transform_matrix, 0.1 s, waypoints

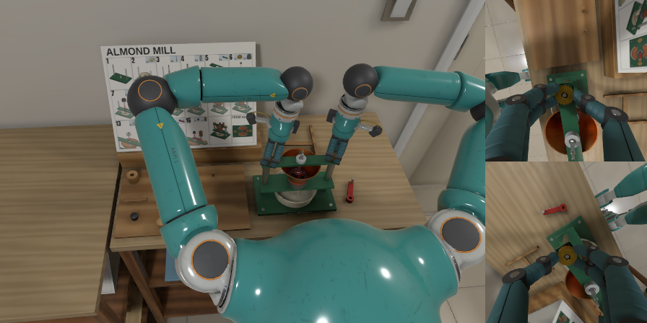R 406 -112 180, 0 0 -100, -86 50 0, 20, tips 0 -19 145, 12 19 146, -12 17 146. L 408 67 181, 0 18 -98, 98 -20 -4, 19, tips 0 18 145, 12 -18 147, -12 -19 146. Base. Camera -191 207 890, 63 -8 -77, -9 -100 2
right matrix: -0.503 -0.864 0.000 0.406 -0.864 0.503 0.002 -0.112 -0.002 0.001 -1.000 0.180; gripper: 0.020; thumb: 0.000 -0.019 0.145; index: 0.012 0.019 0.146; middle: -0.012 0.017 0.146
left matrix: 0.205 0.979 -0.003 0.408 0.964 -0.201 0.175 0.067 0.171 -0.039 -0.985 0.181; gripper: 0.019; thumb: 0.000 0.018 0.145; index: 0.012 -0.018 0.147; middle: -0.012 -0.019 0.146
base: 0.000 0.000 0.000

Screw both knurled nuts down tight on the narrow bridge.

right matrix: -0.935 -0.354 0.002 0.404 -0.354 0.935 0.002 -0.113 -0.002 0.001 -1.000 0.180; gripper: 0.005; thumb: 0.000 -0.005 0.139; index: 0.012 0.008 0.143; middle: -0.012 0.006 0.142
left matrix: 0.761 0.640 0.103 0.407 0.626 -0.767 0.144 0.066 0.171 -0.045 -0.984 0.180; gripper: 0.005; thumb: 0.000 0.003 0.139; index: 0.012 -0.005 0.143; middle: -0.012 -0.007 0.142
